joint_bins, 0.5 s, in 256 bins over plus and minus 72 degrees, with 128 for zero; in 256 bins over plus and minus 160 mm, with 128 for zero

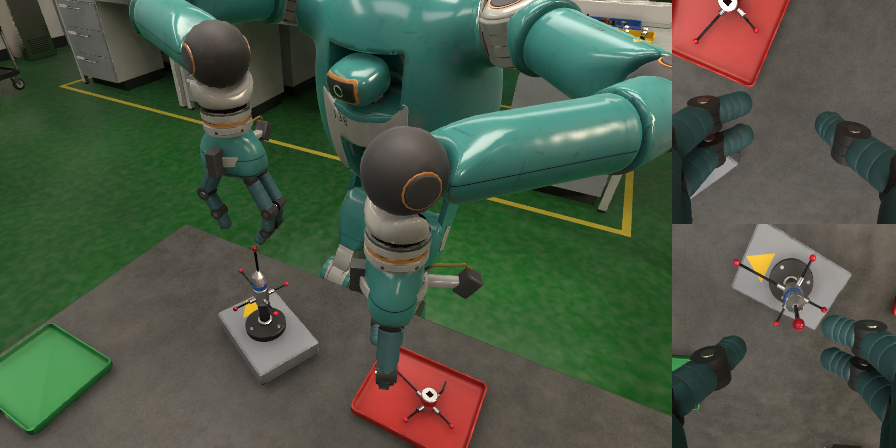R joints 110 28 -78 76 -85 87 148, 506 45 245, 1 1 -100, -25 97 0, 47, tips 0 -33 146, 12 32 147, -12 31 147. L joints 84 68 -63 86 -92 88 66, 550 312 204, 1 0 -100, 87 49 1, 39, tips 0 29 146, 12 -28 147, -12 -27 146. Torso joints 443. Base. Camera 831 455 613, -64 -49 -59, -60 80 -1

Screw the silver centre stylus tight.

122 152 130 134 129 130 109 96 128 128 128 128 128 128 128 128 128 128 128 128 128 128 128 128 80 128 128 128 128 128 128 128 128 128 128 128 128 128
